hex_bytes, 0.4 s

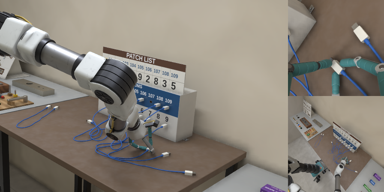R 64 630 1430, 35 71 61, -35 70 -62, 18, tips 0 -15 199, 14 7 199, -14 8 199. Base. Camera 646, 2 28 96, 100 -7 0

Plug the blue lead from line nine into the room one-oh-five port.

804808804800800800E378009557796567067399B8707739800800800
